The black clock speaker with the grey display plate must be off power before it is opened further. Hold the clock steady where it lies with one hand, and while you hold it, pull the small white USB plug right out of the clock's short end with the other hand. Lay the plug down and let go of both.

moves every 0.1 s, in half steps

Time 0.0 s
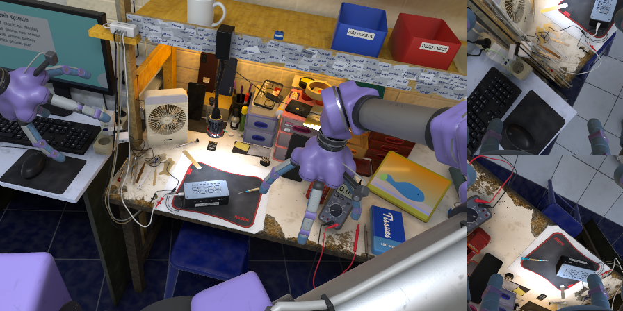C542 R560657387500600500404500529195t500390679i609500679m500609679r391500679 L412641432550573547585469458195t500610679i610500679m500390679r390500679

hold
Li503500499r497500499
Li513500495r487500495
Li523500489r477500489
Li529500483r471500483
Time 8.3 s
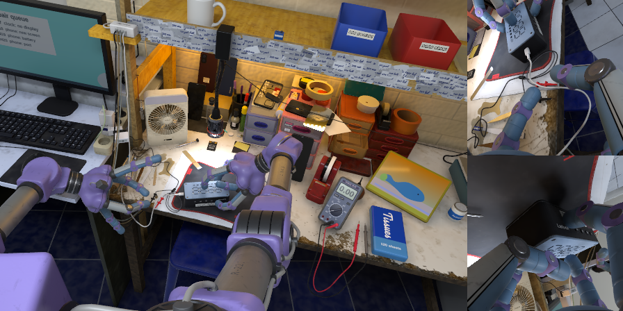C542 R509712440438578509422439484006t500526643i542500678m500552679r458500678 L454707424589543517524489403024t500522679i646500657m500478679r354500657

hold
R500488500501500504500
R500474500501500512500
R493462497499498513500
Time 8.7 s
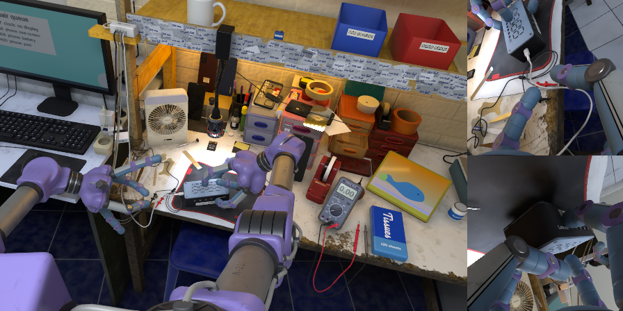C542 R509708440434575509425436483006t500526643i542499678m500552679r458499678 L454707424589543517524489403024t500522679i646500657m500478679r354500657

R481458491499496513500
R464466484499494508500
R454482477498492504500t500499501
R446502477500490503500t500497506
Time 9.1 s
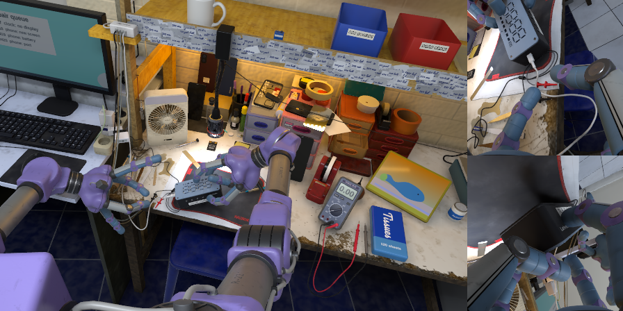C542 R501702436431572505429433480006t500527643i542498678m500552679r458498678 L454707424589543517524489403024t500522679i646500657m500478679r354500657

R453518480500492500500t500495509
R468530486501494494500t500495509
R484536492502496489500t500494509
R495534496502498489500t500495508
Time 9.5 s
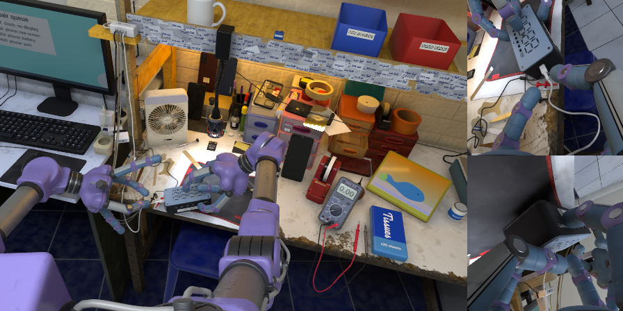C542 R495709433435576503426437477011t500522652i542500677m500552679r458499678 L454707424589543517524489403024t500522679i646500657m500478679r354500657

R497532500501500492500
R500526500t500506487
R499524498t500508483i483498493
R500524497t500507481i483495494r519499493
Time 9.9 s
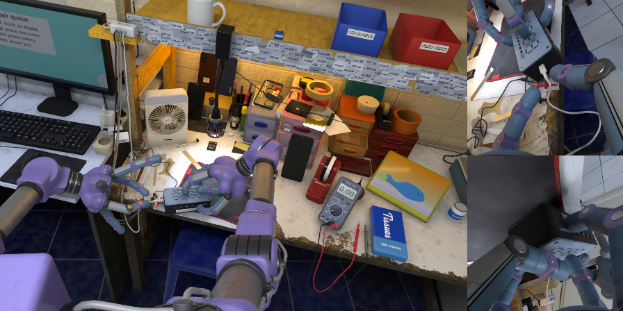C542 R495712434436577503425439476006t500527641i540505675m500552679r457502678 L454706424589543517524489403024t500522679i646500657m500478679r354500657

R498520497t500501496i484493495
Rt500498504i483495494
Rt500498507
hold
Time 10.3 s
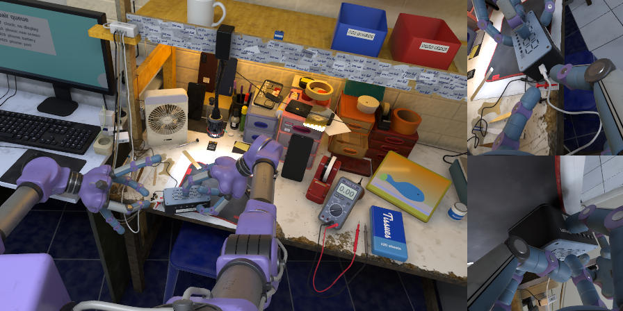C542 R495713434436577504425439476006t500526642i540506675m500552679r457503678 L454706424589543517524489403024t500522679i646500657m500478679r354500657

hold
hold
L509506506500500503500
L519512509499502508500
L527512510498504511500
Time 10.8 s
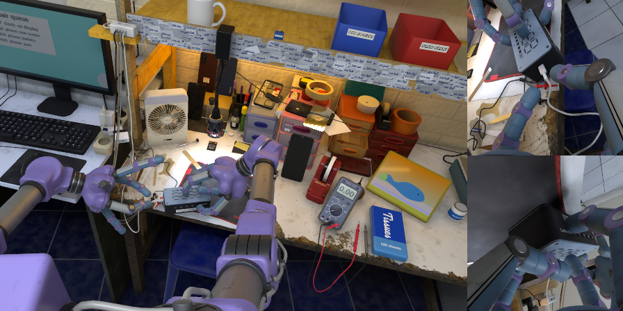C542 R495713434436577504425439476006t500526643i540506675m500552679r457503678 L455708424588545516523489403024t500522679i646500657m500478679r354500657

L531514512498504514500
L531514512498502511500
L525512511
L517510507
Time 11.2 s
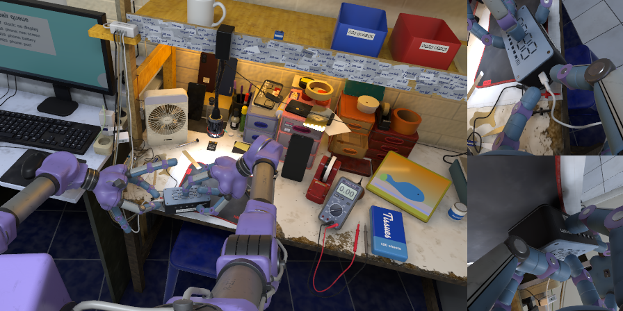C542 R495713434436577504425439476006t500526643i540506675m500552679r457503678 L461711426585551514522489403024t500522679i646500657m500478679r354500657

L512506503
hold
hold
hold
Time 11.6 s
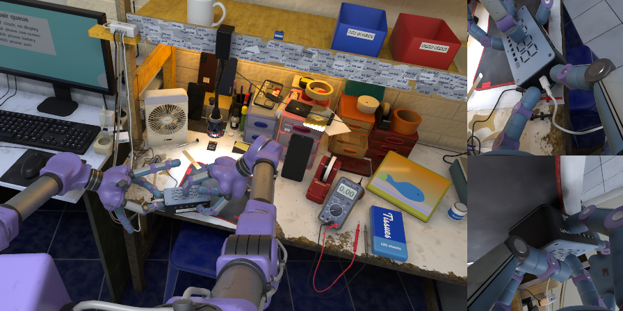C542 R495713434436577504425439476006t500526643i540506675m500552679r457503678 L463711427585551514522490403024t500522679i646500657m500478679r354500657

hold
L501500502t500495500m500505500
L504500502
L506500501t500495500m500505500
L506500501t500495500m501505500
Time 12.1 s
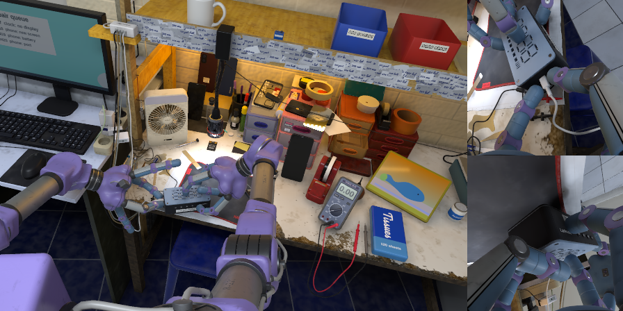C542 R495713434436577504425439476006t500526643i540506675m500552679r457503678 L463711427585551514522490403014t500517679i646500657m499483679r354500657

L507500503t500495500m501505500
L507500503t500495500m501505500
Lt500501500m501505500
Lt500493496i499500501m501510494r501500501
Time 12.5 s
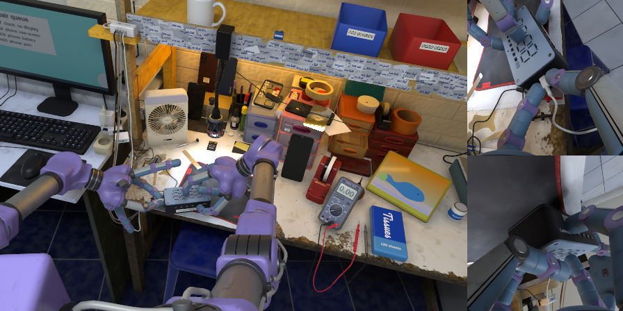C542 R495713434436577504425439476006t500526643i540506675m500552679r457503678 L463711427585552514522490403007t500515679i646500657m499488679r354500657

Lt500479487i494500505m501529480r506500505
Lt500467477i492500506m501543463r508500506
Lt500465473i492500506m501546457r508500506
Lt500466474i492500506r508500506
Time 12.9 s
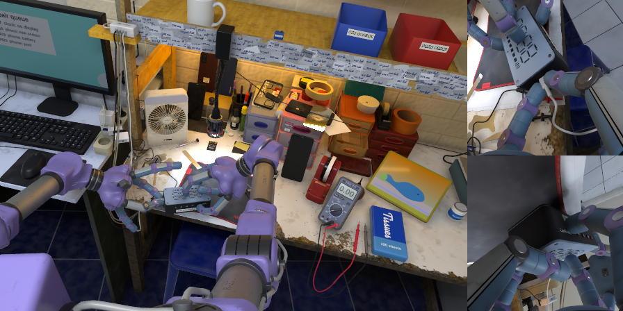C542 R495713434436577504425439476006t500526643i540506675m500552679r456503678 L463712427585552514522490403003t500511678i638500664m499489678r362500664

Li492500506r508500506
Li492500505r508500505
Li492500505r508500505
Li492500505r508500505
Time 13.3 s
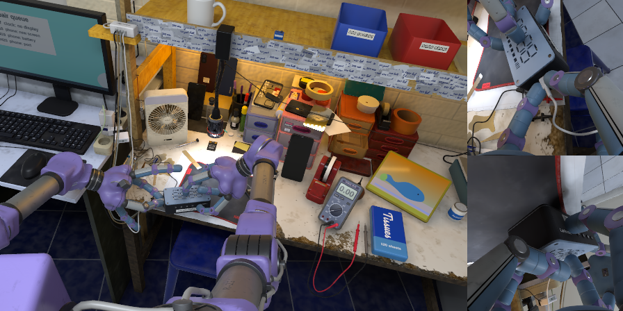C542 R495713434436577504425439476006t500526643i540506675m500552679r456503678 L463712427585552514522490403003t500511678i628500670m499489678r372500670

L503500500i492500505r508500505
L497500500i492500504r508500504
L490498497i491500504r509500504
L485500496
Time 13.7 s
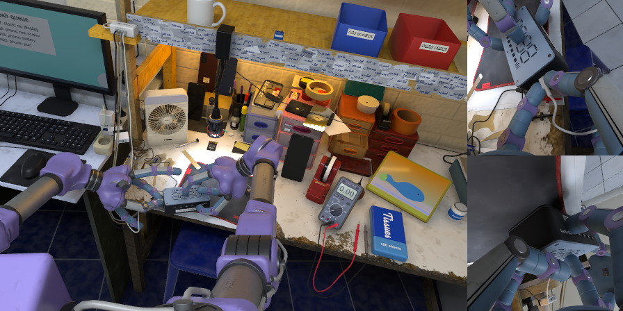C542 R495713434436577504425438476006t500526643i540507675m500552679r456504678 L463711426585551514522490403003t500511678i618500675m500489678r382500675

L480500497
L476500498
L473500497
L470500497
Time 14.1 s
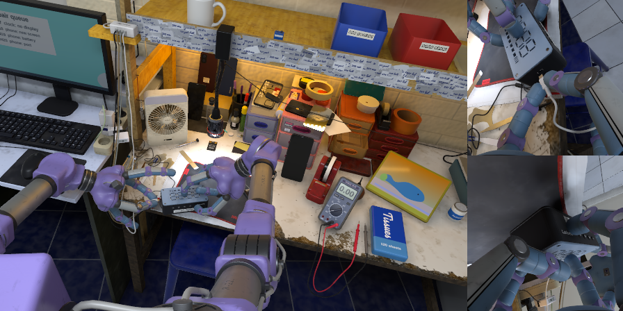C542 R494713433436577503425438476006t500526643i540508675m500552679r456506678 L458711426585551514523490403003t500511678i616500676m499489678r384500676

L479500495t500471478i498500501m501542464r502500501
L485500496t500476484i494500503m501535473r506500503
L490502497t500481488i493500503m502528480r507500503
Lt500484490i496500502m502524484r504500502
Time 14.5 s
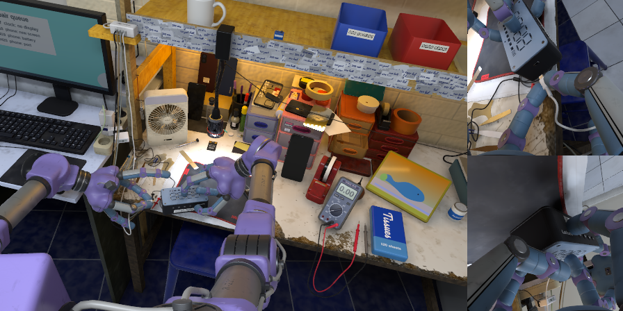C542 R494713434436577503425438476006t500526643i540508675m500552679r456506678 L455711425585551514523490403003t500512678i611500679m498489678r389500679

Li501500500m503524484r499500500
Li504500499r496500499
R505512496
R505502496 L500500507497496502500
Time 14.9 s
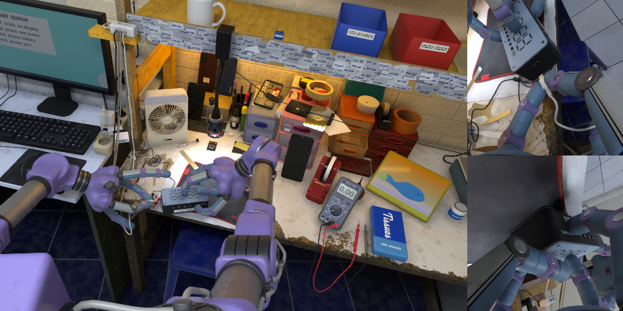C542 R494713433436577503425438476006t500526643i540508675m500552679r456505678 L455711425585551514523489403004t500512678i614500678m499489678r386500678

R506490498 L498500514494492505500
R507474500499502506500 L497498520489488505500i501500499r499500499
R508460501498502514500 L495500521486484505500
R517454507498502514500 L492500520482480503500t500482489m503527482
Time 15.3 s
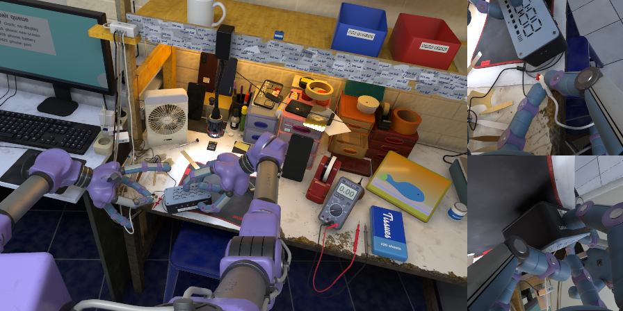C542 R496707433432573503428434478006t500526643i541500676m500552679r457498678 L454712429581556518533482407004t500512678i615500677m499489678r385500677

R529460513499504508500 L492500520480478502500t500478486m503531477
R543474518499508506500 L492498523480476502500t499475483i501500500m502536473r499500500
R550490521500508503500 L492498523481476504500t500472480m502540468
R547510520500508500500t500498504 L486504525486478508500t500470477m502543462
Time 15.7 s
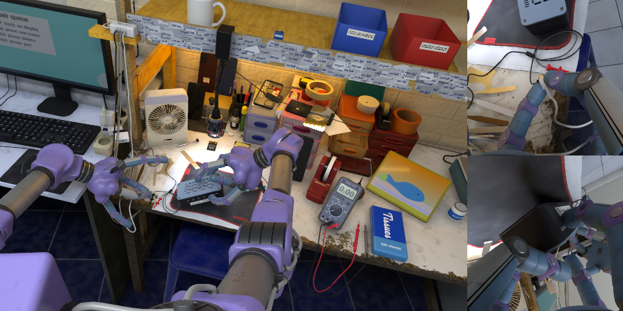C542 R505703438430571506429432482006t500527642i541498676m500552679r458498678 L452711434576561523549469418003t500511678i616500677m499489678r384500677

R540522521500508497500t500495509 L478510528491480514500t499467474m502547457
R525530511501504492500t500495509 L474518519496488518500t499468476i499500500m502545460r501500500
R511532505502502486500t500495509 L474520509500496520500t500474481i496500501m503539468r504500501
R501530502501502487500t500496508 L478518501500500517500t500479486i494500502m503533476r506500502
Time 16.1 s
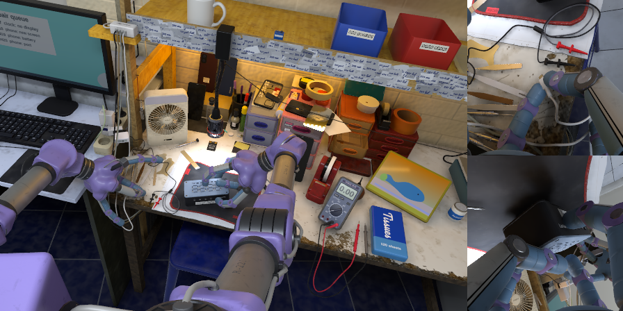C542 R509709440435575509424437483011t500522652i541500677m500552679r458498678 L446716438566570526558474423003t500511678i613500678m499488678r387500678

R500522500500500490500t500498504i482499493 L486512498501502512500t500484490i495500502m501525483r505500502
R500512500t500505490 L493508497500502507500i499500500m501524484r501500500
R500504500 Lt500484490i502500499r498500499
Li504500499r496500499
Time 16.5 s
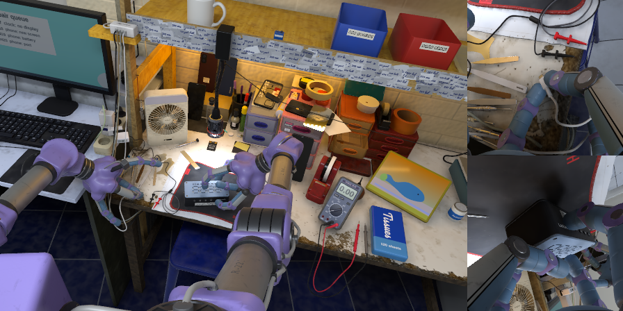C542 R509711440437577509423439483007t500526645i541501676m500552679r458498678 L445717438563573525558477422004t500512678i611500678m499488679r389500678

hold
Ri483497494
Li501500499r499500499
hold
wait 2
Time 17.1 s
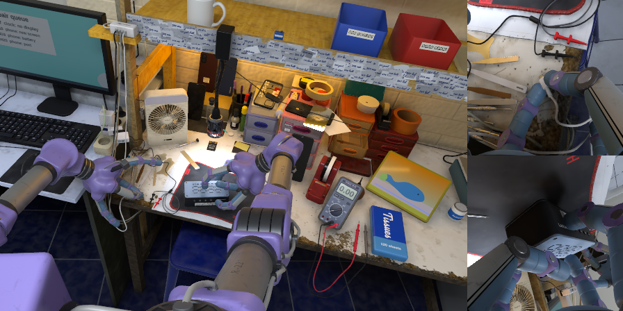C542 R509711440437577508423439483006t500526643i541501676m500552679r458498678 L445717437563573525558477422004t500512678i615500677m499488679r385500677

hold
Ri498499498r503501498
Ri511500499r488500499
Ri509500498r490500499
Ri510500498r489500499
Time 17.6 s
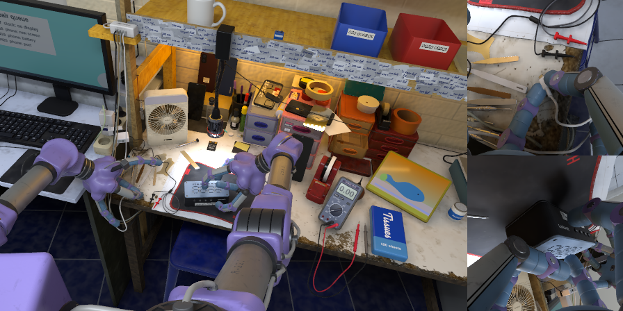C542 R509712440437577509422439483006t500526643i549501675m500552679r449498677 L445717437563573525558477422004t500512678i615500677m499488679r385500677

R498502501i516499501r485501500
Ri514499503r489501501
R500500500i508499503r493501502
Ri503499502
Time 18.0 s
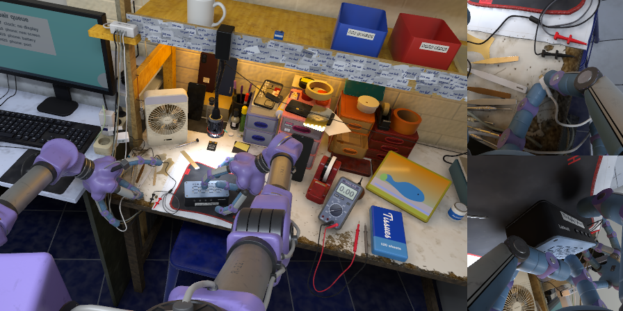C542 R509712440437577509422439483006t500526643i562500677m500552679r437499678 L445717437563573525558477422004t500512678i615500677m499488679r385500677

Ri500500502r501501501
hold
hold
hold
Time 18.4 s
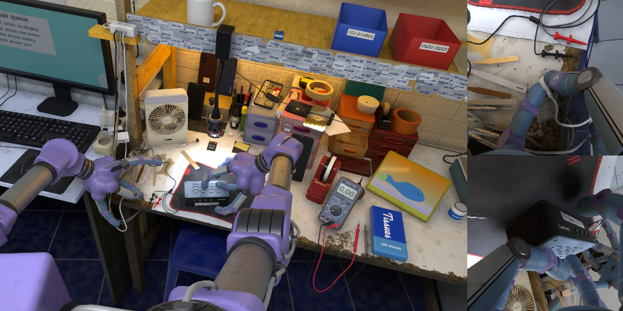C542 R509712440437577509422439483007t500526644i563500679m500552679r438500679 L445717437563573525558477422004t500512678i615500677m499488679r385500677

R503486500 Lt500484490i501500500r499500500
R507470500 Lt500491493i509500496m501516489r491500496
R512456499 Lt500503498i517500491m501500496r483500491
R515446497 Lt500512500i525500485m501488500r475500485
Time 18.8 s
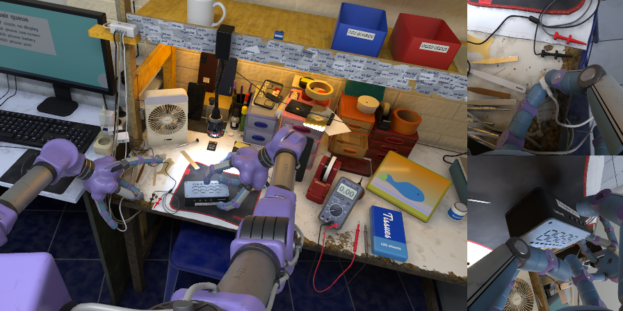C542 R511705440438578509422439483006t500526643i562500679m500552679r438500679 L445717437563573525558476422007t500514677i627500671m499488677r373500671

R519434496500500500500 Lt500512501i519500487m501486501r481500487
R522432496 Lt500511502i515500489m501486503r486500489
R523436498 Lt500504501i505500495m500493502r495500495
R518446497 Li505500496m500495502r492500493
